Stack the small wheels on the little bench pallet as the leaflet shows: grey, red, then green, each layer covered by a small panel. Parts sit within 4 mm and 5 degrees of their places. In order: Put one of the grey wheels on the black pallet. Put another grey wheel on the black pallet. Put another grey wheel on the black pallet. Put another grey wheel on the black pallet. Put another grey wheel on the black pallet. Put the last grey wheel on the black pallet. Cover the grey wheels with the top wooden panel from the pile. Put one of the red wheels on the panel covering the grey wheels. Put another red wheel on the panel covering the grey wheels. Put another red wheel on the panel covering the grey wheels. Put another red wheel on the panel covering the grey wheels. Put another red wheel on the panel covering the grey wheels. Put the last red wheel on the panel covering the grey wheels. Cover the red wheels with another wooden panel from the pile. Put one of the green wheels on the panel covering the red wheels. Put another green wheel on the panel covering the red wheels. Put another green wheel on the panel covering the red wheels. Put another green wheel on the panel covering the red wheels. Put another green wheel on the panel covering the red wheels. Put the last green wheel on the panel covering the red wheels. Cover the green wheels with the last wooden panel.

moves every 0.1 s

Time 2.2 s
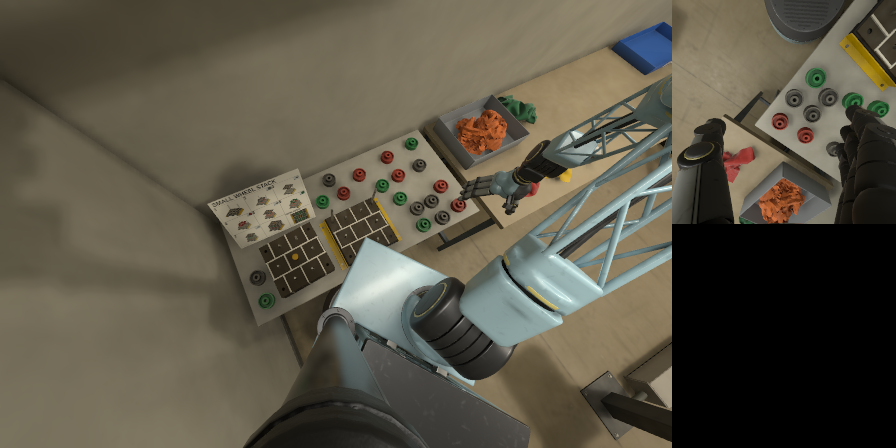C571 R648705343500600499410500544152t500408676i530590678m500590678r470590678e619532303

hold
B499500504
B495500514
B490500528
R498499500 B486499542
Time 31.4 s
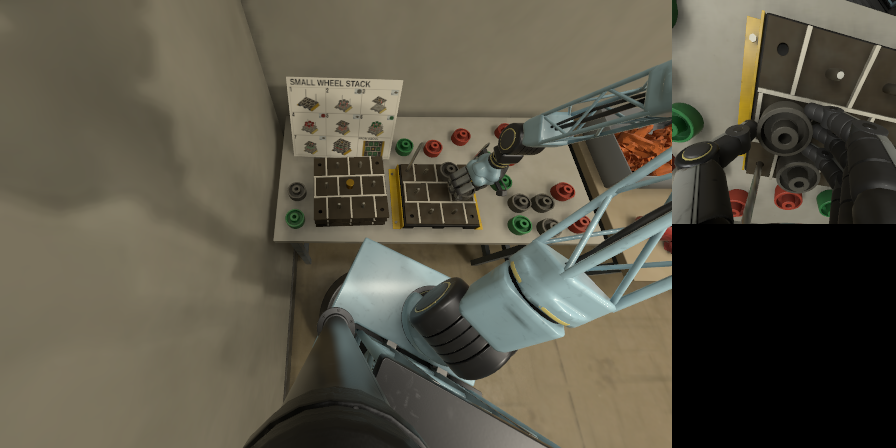C571 R623694351501600500402501482069t500454675i530534677m500546678r470536677e617525294

R500504499
R501501499
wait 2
R500500500t500517497i500494499m500486498r500493499
R500501500t500506500i500498500m500495500r500498500
Rt500499500i500501500m500501500r500501500
hold
Rt500499500i500501500m500501500r500501500
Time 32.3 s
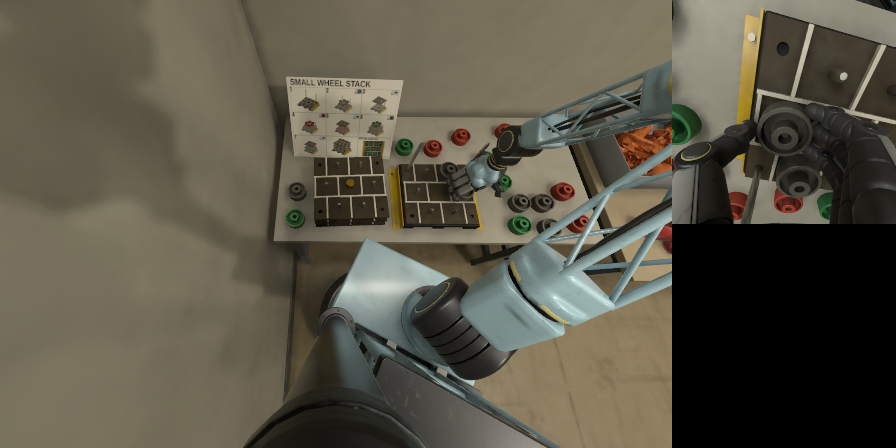C571 R624696351501600500402501482073t500452676i530536677m500548678r470538677e617526295

Ri500501500r500501500
Rt500497500i500503500m500503500r500503500
R499498500t500493500i500510500m500507500r500510500
R499489500t500489500i500519500m500510500r500515501
R496480500500501501500t500489500i500519501m500511500r500516501
R485474500500503501500t500489500i500516500m500511499r500514500
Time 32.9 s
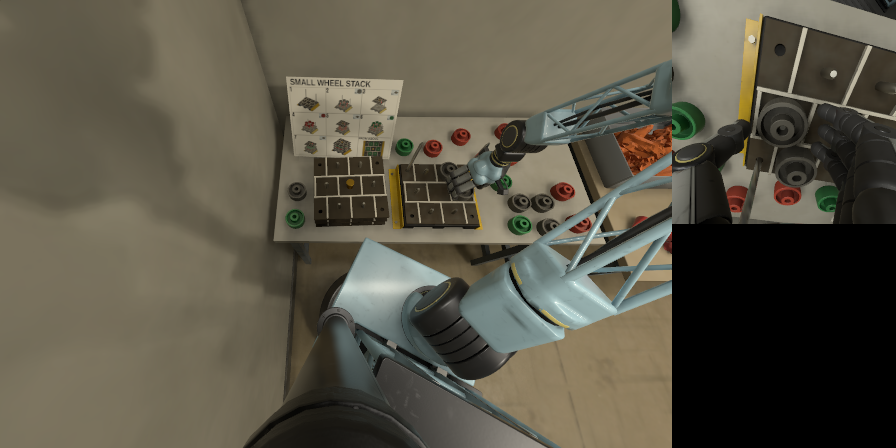C571 R622690351500600500401500484094t500442676i530555678m500559679r470554678e616524292

R471473501500505500500t500493500m500506500
R458477502500508500500t500497500i500504500m500502500
R451484502500510500500m500499500r500502500
R449490502499510501500m500498500
R448492502499510501500m500497500
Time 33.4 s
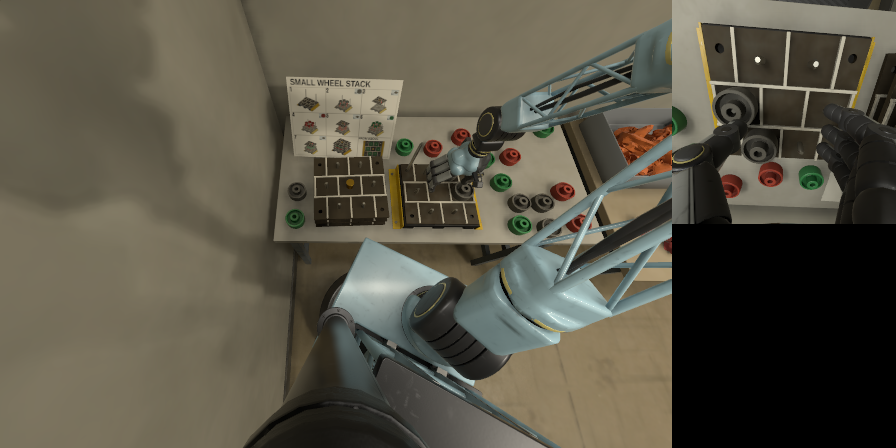C571 R598680352500600500400500500101t500438676i530561678m500562678r470561678e600514290

R447494501499510501500
R447494502500511500500
R448494502500511500500
R448494502500510501500
R448494501499510501500
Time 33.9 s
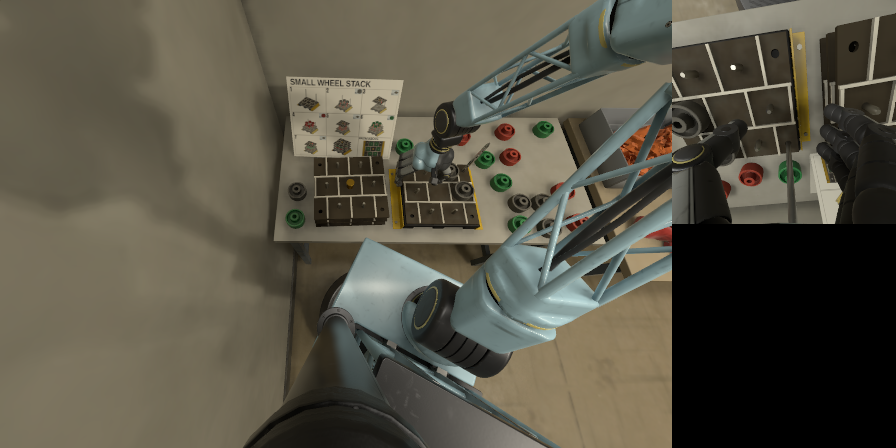C571 R569677353501600500402501520100t500438676i530561678m500561678r470561678e582511293

R448494501499510501500
R447494502500510501500
R447494502500510501500
R448494502500510501500
R448494502500510500500
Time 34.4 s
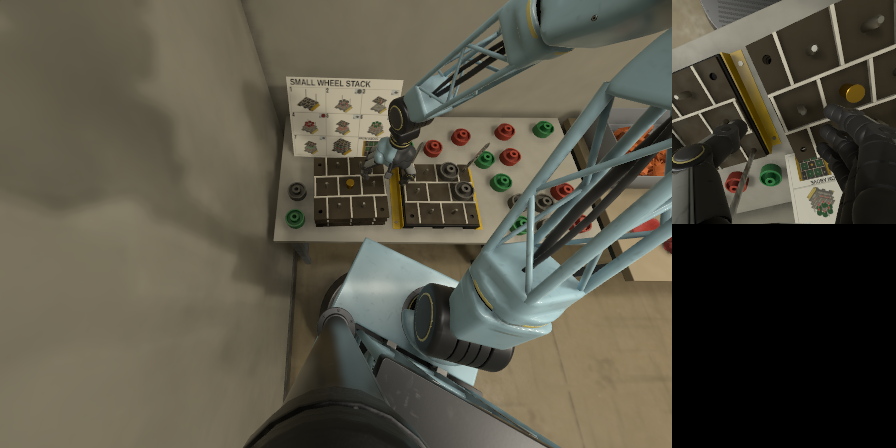C571 R541674354501600500408500539100t500438676i530561678m500561678r470561678e567509294

R448494501500511500500
R448495501499510501500
R448495502500510501500
R448495502500510501500
R447494501500510501500
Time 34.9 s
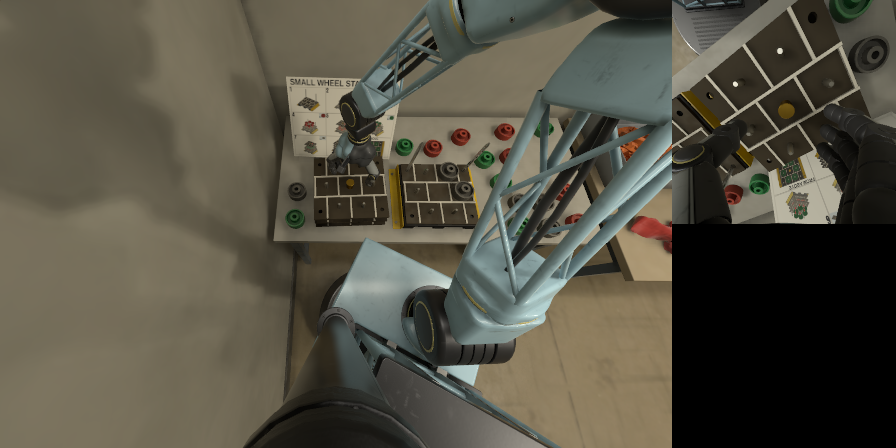C571 R512671355501600500418500557100t500438676i530561678m500561678r470561678e552510297

R448494502500510501500
R448494502500511500500
R447494502500511500500
R447496501500510501500
R449498502500510501500
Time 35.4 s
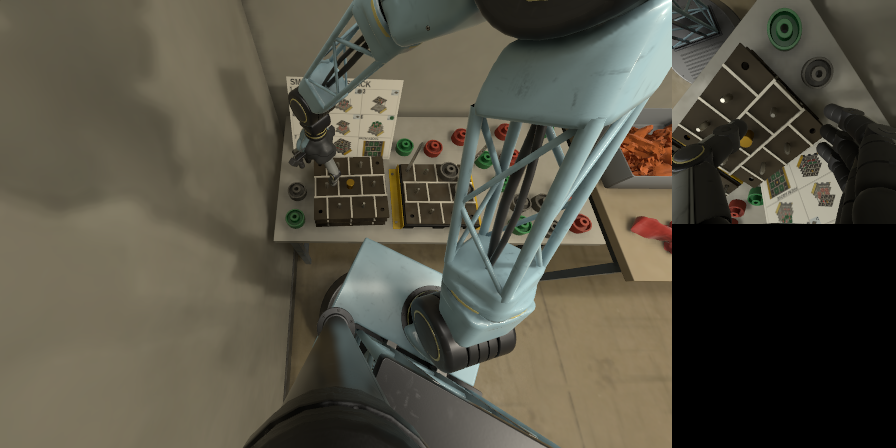C571 R483668356501600500431501572100t500438676i530561678m500561678r470561678e537513299

R450507502500510501500
R452517501500510500500
R462531501500510500500
R473540501501510501500
R485545500501510501500
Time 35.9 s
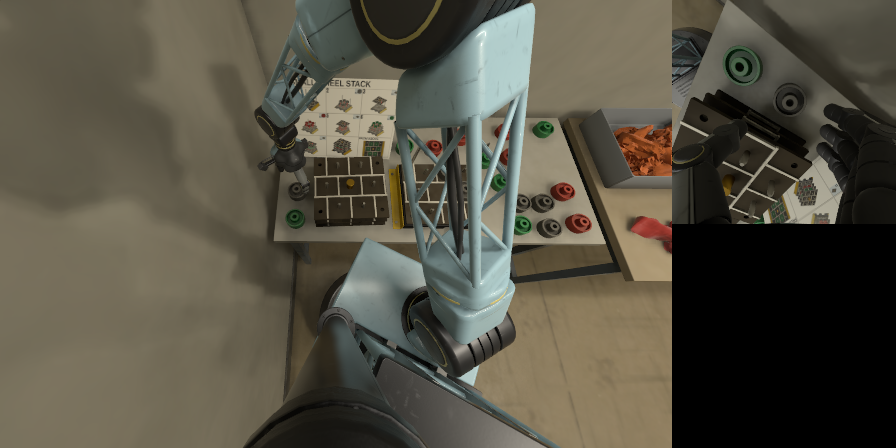C571 R462682356501600499447501584100t500438676i530561678m500561678r470561678e520524307

R493544499501509501500
R499536500501507501500
R502524500500505500500
R502511500
hold
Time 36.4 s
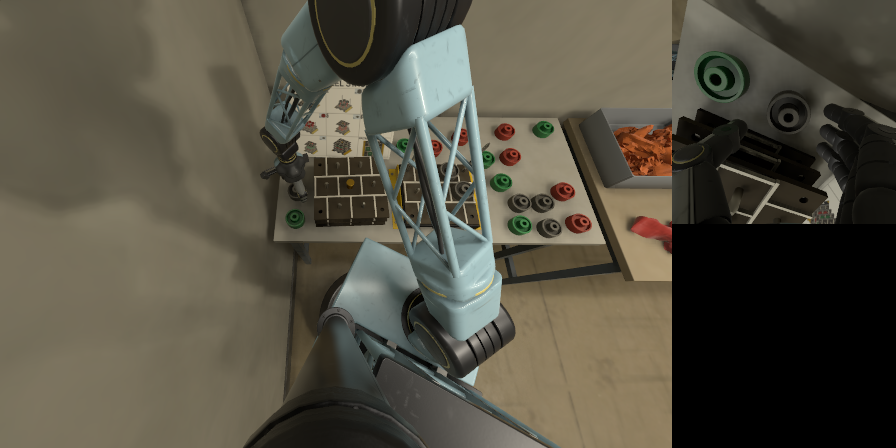C571 R461696356501600499455501589100t500438676i530561678m500561678r470561678e511533314

R501500499501500501500
hold
R500500500
R499501501t500501500i500499500m500499500r500498500
R496510502t500505500i500495500m500495500r500494500
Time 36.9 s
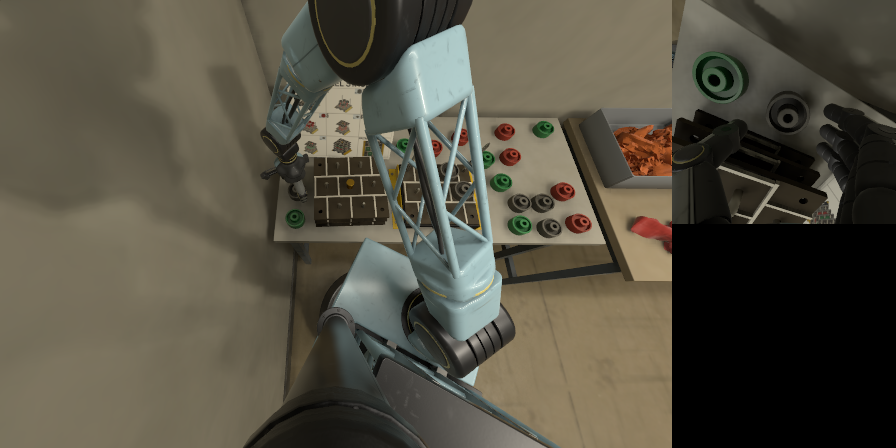C571 R461697357500600500455500589099t500438676i530560678m500560678r470560678e511533314

R493518503t500508500i500492500m500492500r500491500
R495523502t500511500i500489500m500489500r500489500
R499522501t500509500i500489500m500489500r500489500
R501516500t500507500i500488500m500488500r500489500
R500510499t500506500i500488500m500488500r500488500
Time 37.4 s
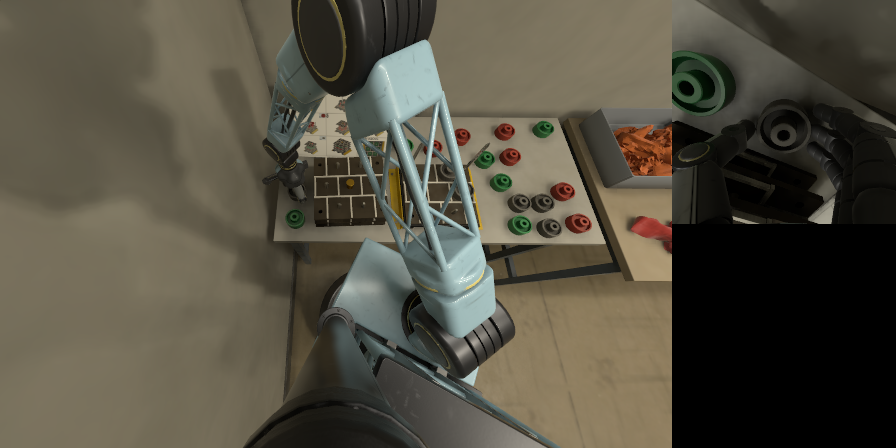C571 R459707357500600500455500589073t500449676i530545678m500546678r470544678e506540319

Rt500508500i500488500m500494500r500488500
Rt500510500i500488500m500501500r500488500
Rt500504500i500500499m500497500r500500499
Rt500511498i500499499m500490499r500499499
Rt500520496i500495498m500485498r500494498
Rt500521495i500492498m500484497r500492498
Rt500523495i500490498m500481497r500489498
R500498501t500523495m500480497
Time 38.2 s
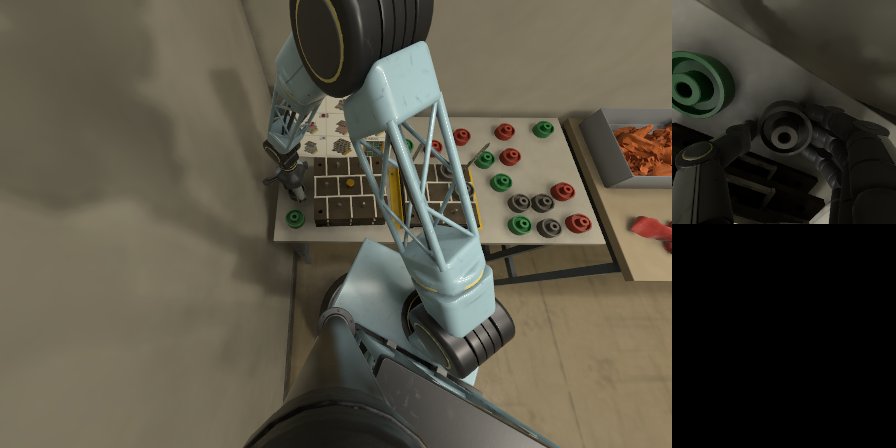C571 R459708357500600500455500589068t500454676i530535677m500546678r470535677e505541319

R500488500
R500476500500499500500
R500461500
R501450500500498500500
R505444500500498500500
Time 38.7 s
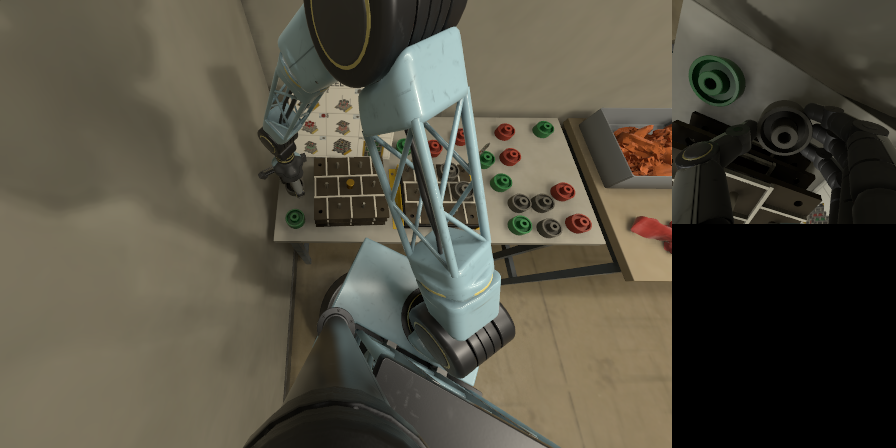C571 R459693357500600500453500589068t500454676i530534677m500546678r470535677e511532313

R512444498499498500500
R523451496499497500500
R535459495500497499500
R545472492500497499500
R551483490499497500500
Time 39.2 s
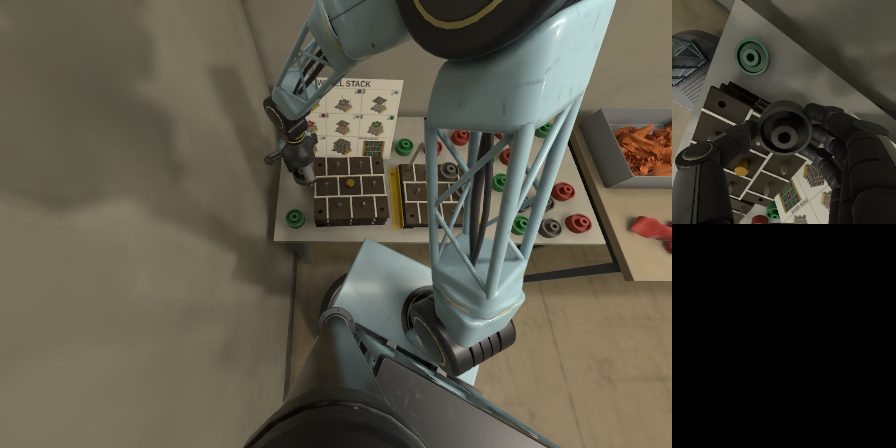C571 R474671355500600501449499586068t500454676i530534677m500546678r470535677e528516300

R555493491499497500500
R556498491
R555500489500498499500
R555501490500497499500
R555500490500497500500
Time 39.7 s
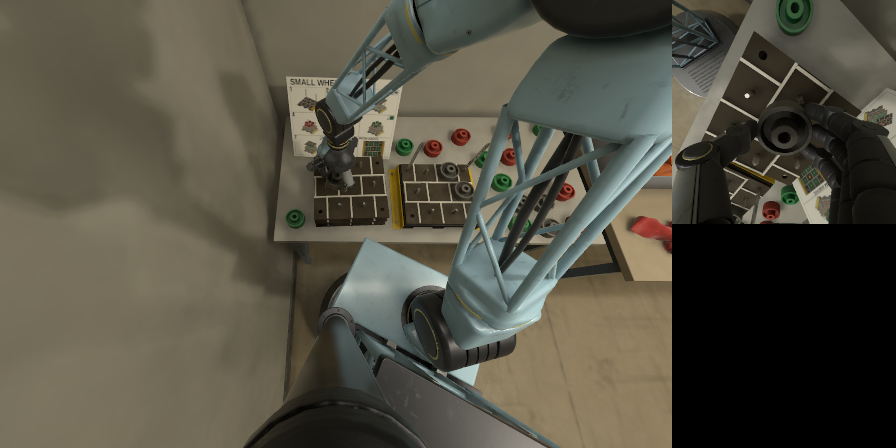C571 R504670349500600501444499583068t500454676i530534677m500546678r470535677e544509293

R555500490499497500500
R555500490500497499500
R554501490500497499500
R554501490500498499500
R555500490500498499500
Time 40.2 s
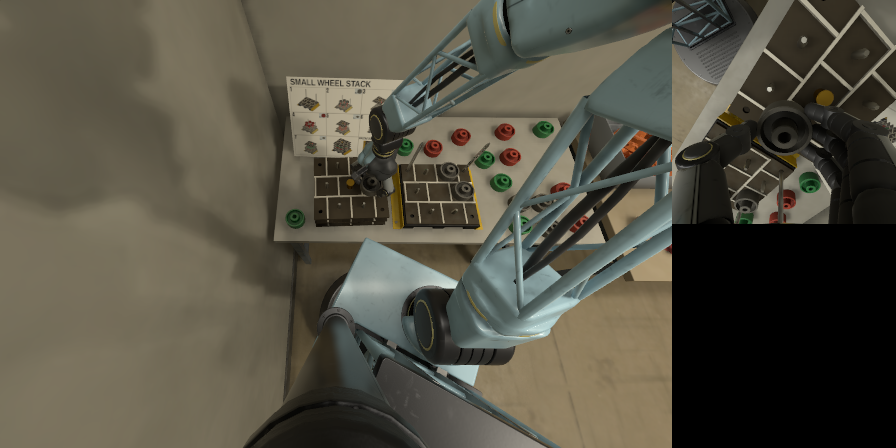C571 R533672344500600500440499580068t500454676i530534677m500546678r470535677e557505287

R555500490500497499500
R555500490500497499500
R555501490500498499500
R555501489500498500500
R555500490500497500500
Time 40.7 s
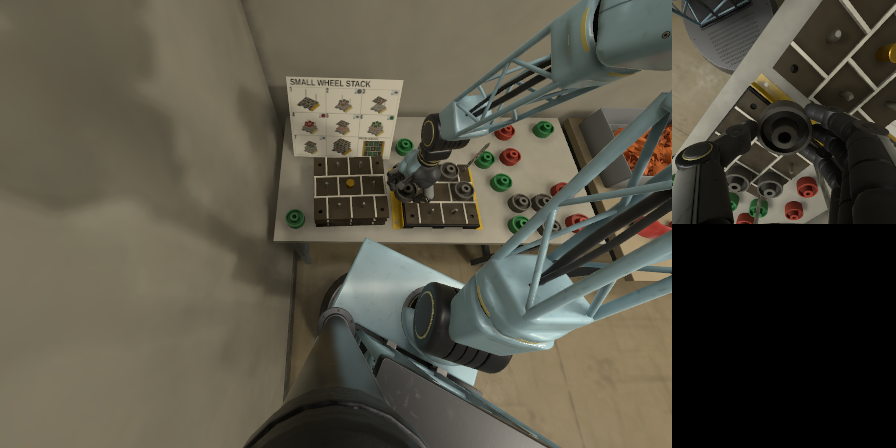C571 R563673338499600500436499577068t500454676i530534677m500546678r470535677e569504282

R555500490500497499500
R554501490500497499500
R554501490499498499500
R555502490500498499500
R554505490500497499500
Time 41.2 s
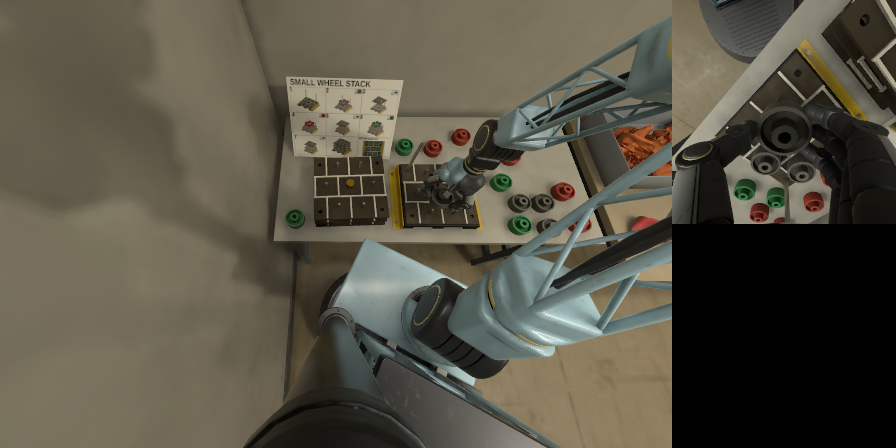C571 R593675333499600500432499573068t500454676i530534677m500546678r470535677e582505278

R550510490
R544515492500498499500
R530517495500498499500
R515516497
R505509499
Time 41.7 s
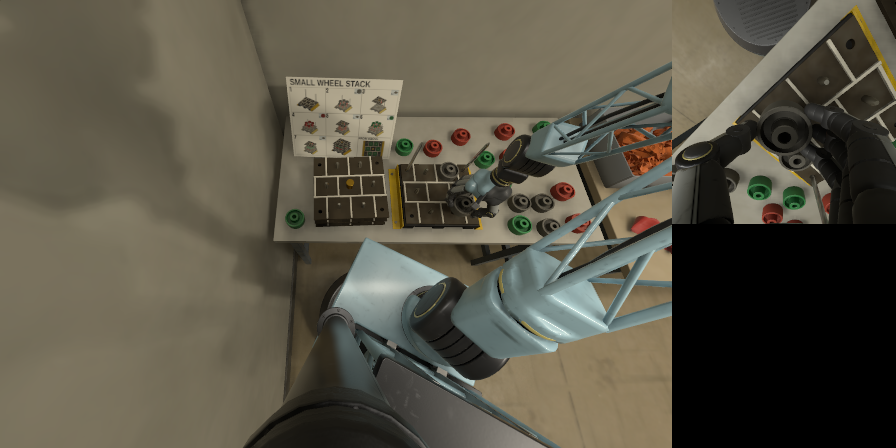C571 R612683329499600500429499571068t500454676i530534677m500546678r470535677e596510283

hold
R499498500500500499500
hold
hold
R499504501
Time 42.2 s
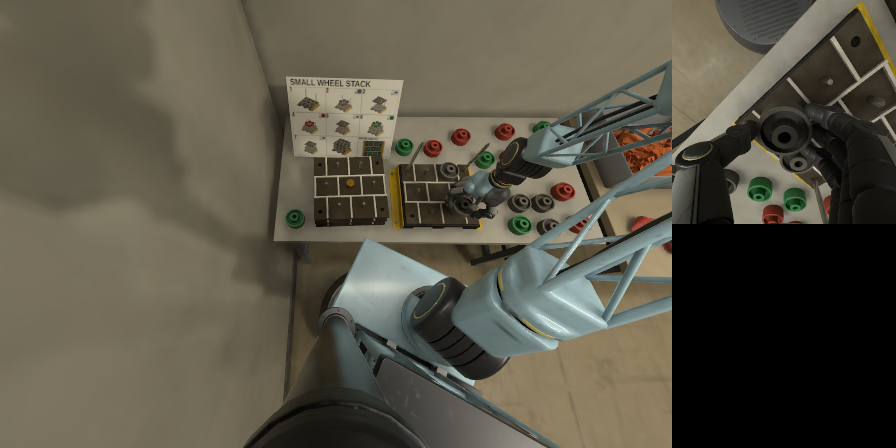C571 R612684329500600500429500571068t500454676i530534677m500546678r470535677e596510284

R497510501
R497515501
R499516500
R500514499
R500512500
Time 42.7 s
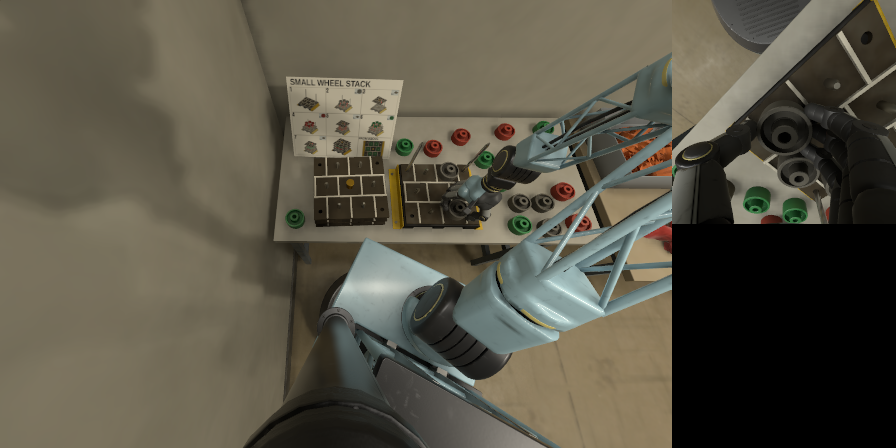C571 R612692330500600500429500571068t500454676i530534677m500546678r470535677e599515292

R500508500
R500504499
hold
R500499500
hold
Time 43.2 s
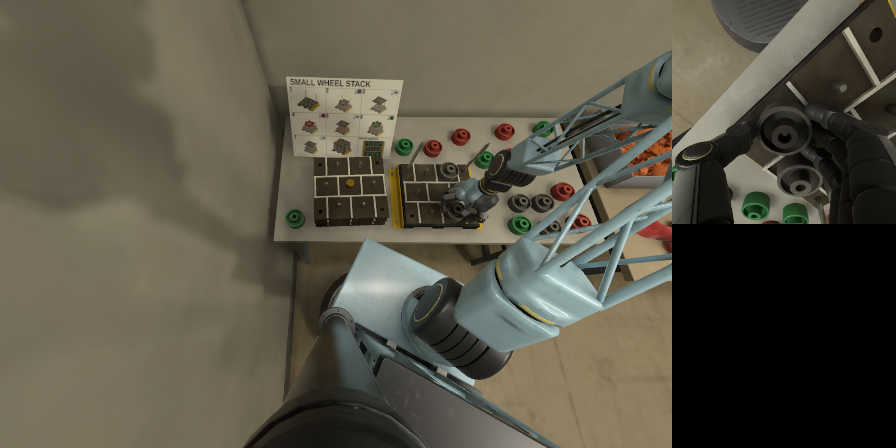C571 R612695330500600500429500571068t500454676i530534677m500546678r470535677e600517295

hold
R499500500t500518497i500494499m500485498r500493499
Rt500506500i500498500m500495500r500498500
R500500500t500499500i500501500m500501500r500501500
hold
Rt500499500i500501500m500501500r500501500
Ri500501500r500501500
Rt500498500i500503500m500503500r500503500
R500499500t500493500i500510500m500507500r500510500
R500490500t500489499i500519500m500510499r500518500
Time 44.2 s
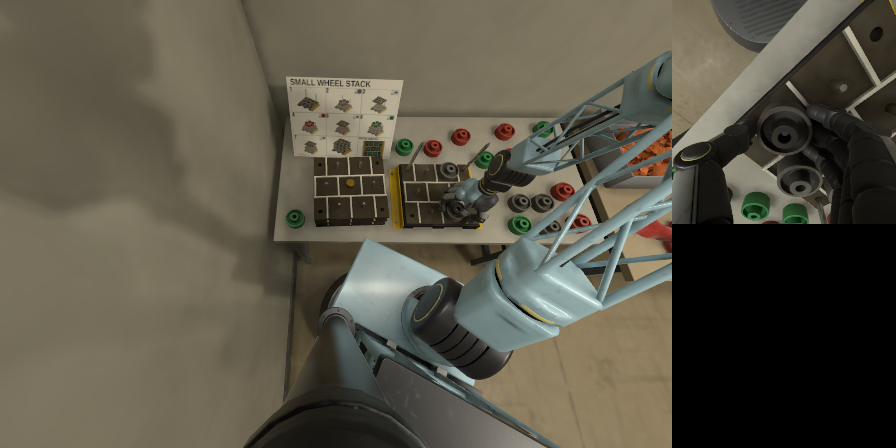C571 R612695330500600500429500571077t500450676i530539677m500550679r470540678e600517295

R502480500t500488499i500518500m500511499r500517500
R512472501500501500500t500489500i500515500m500511499r500515500
R524470503500503500500m500507500
R537478506500505500500t500497500m500503500
R546490507500505500500m500499500
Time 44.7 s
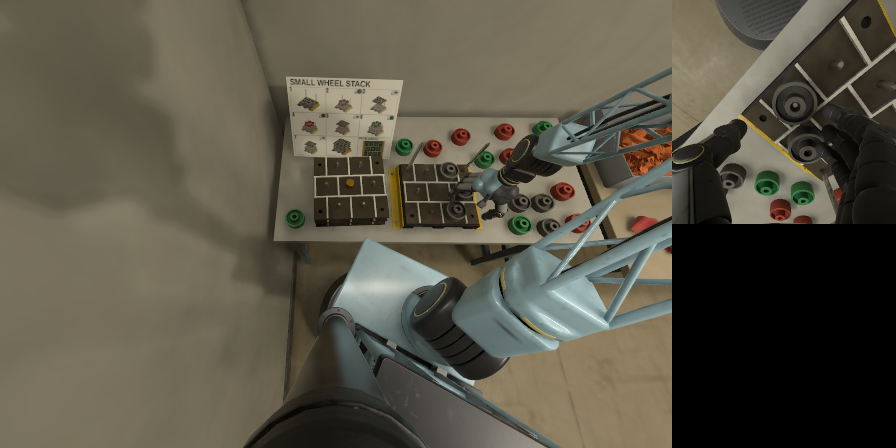C571 R621682332501600500432500573103t500437676i530559678m500563678r470560678e600511283

R551501507500506501500m500498500
R552506507500506500500m500498500
R551508507500506499500
R550509507500506499500m500499500
R551510507500506500500
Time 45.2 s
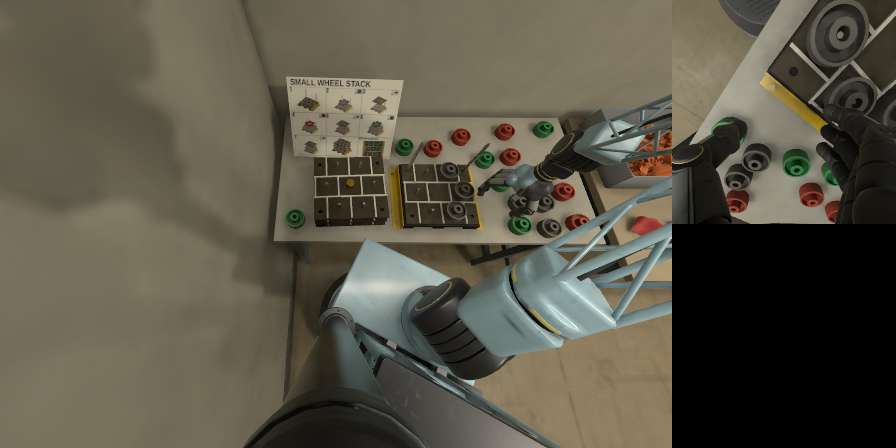C571 R649685335500600500441500581101t500438675i530560678m500561678r470560678e615519284

R551510507500506500500
R550510507500506499500
R550510507500505499500
R550510507501505499500
R551510507501506499500
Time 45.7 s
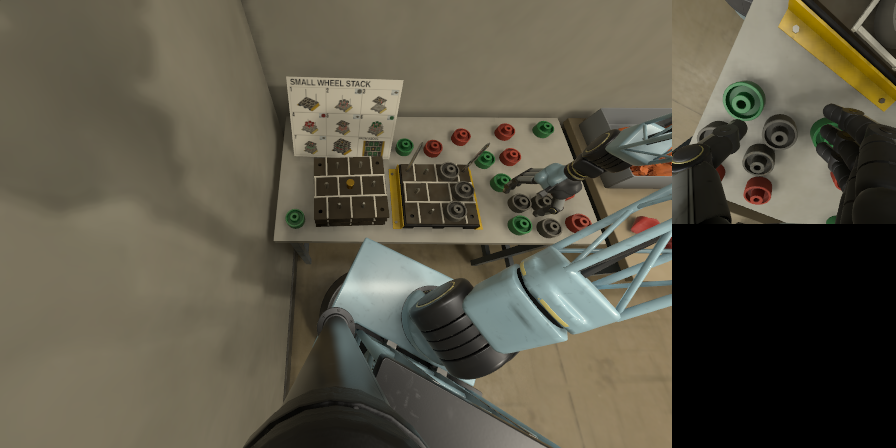C571 R676690339499600500449500586100t500438675i530560678m500561678r470560678e630530287

R550510507500506499500
R550509508500506499500
R548509507501506499500e520524507
R543508505501505499500e518523506
R532506505500504499500
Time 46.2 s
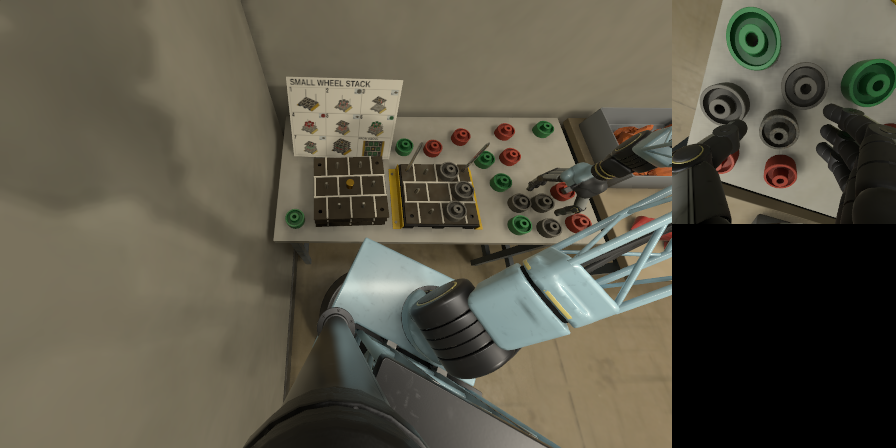C571 R702695343499600500459500591100t500438675i530560678m500561678r470560678e643544290

R522504504
R511502502500501499500
hold
hold
hold
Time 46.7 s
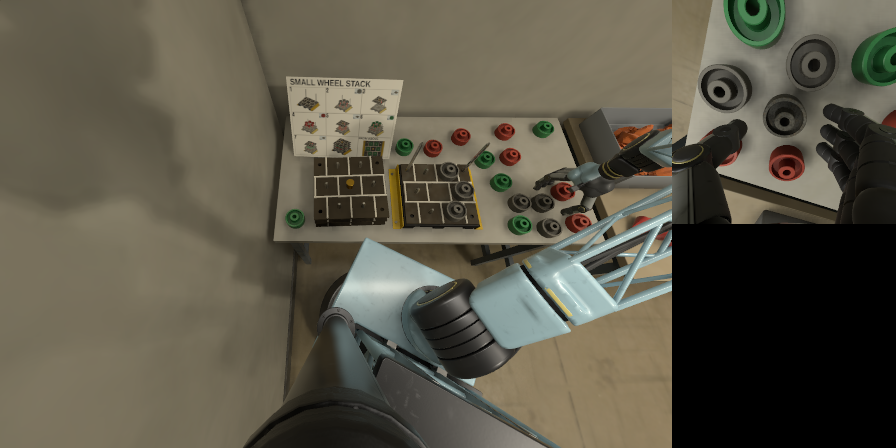C571 R709696344500600500461500592100t500438675i530560678m500561678r470560678e645548291

R500514500t500502500i500497500m500498500r500498500
R500527501501500500500t500505500i500494500m500494500r500494500
R500528501t500509500i500490500m500491500r500491500
R500518500t500511500i500489500m500489500r500489500
R499509500i500488500m500489500r500489500
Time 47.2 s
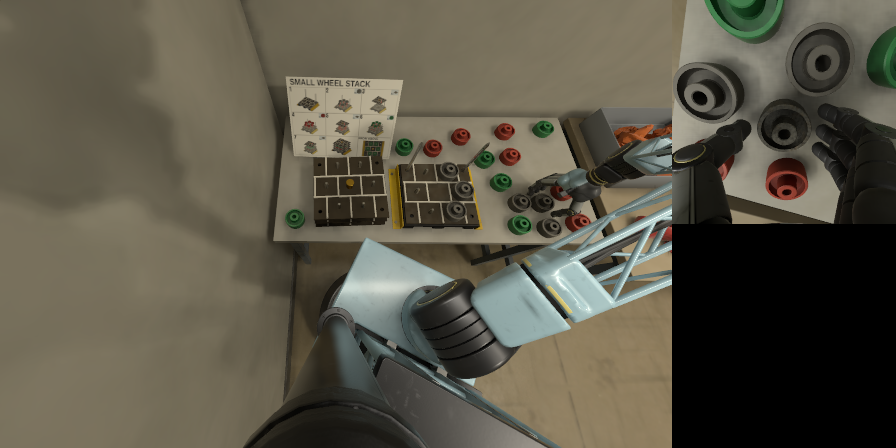C571 R709706344500600500461500592085t500445675i530551678m500553678r470552678e649554293

R499505500t500507500i500489500m500488500r500488500
Rt500507500i500488500m500488500r500488500
Rt500509500i500488500m500501500r500488500
Rt500500501i500494500m500499500r500494500
Rt500508500i500500499m500495500r500499500
